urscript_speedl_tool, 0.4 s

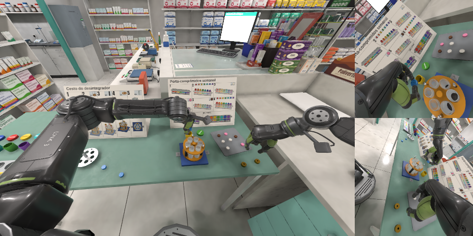R 323 426 290, 0 100 0, -94 0 35, 18, tips 15 24 124, 15 70 125, 6 43 74, -10 41 66, -22 39 60. L 58 430 405, 0 100 0, -43 0 -90, 7, tips 18 -31 106, 18 -62 108, 6 -44 65, -10 -43 57, -22 -42 52. Base. Camera 548, 0 65 76, 100 0 0

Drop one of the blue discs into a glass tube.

speedl(in_tool([0.000, -0.001, 0.000, 0.00, 0.00, 0.00]), a=5) # right
rq_move(207) # right
set_thumb([0.000, 0.000, 0.000]) # right
set_index([0.000, 0.000, 0.000]) # right
set_middle([0.000, 0.000, 0.000]) # right
set_ring([0.000, 0.000, 0.000]) # right
set_little([0.000, 0.000, 0.000]) # right
speedl(in_tool([0.136, 0.061, 0.031, 0.00, 0.00, 0.02]), a=5) # left
rq_move(255) # left
set_thumb([0.000, 0.000, 0.000]) # left
set_index([0.000, 0.000, 0.000]) # left
set_middle([0.000, 0.000, 0.000]) # left
set_ring([0.000, 0.000, 0.000]) # left
set_little([0.000, 0.000, 0.000]) # left
set_base([0.000, 0.000, 0.000])
